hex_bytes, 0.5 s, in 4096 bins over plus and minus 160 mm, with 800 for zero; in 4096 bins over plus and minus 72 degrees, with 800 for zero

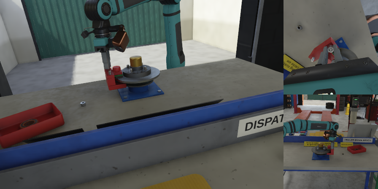R -170 245 859, 0 100 0, 13 0 99, 19. Camera 371, -3 42 91, 100 8 0

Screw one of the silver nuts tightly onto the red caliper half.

8047F8808802807B17FFF
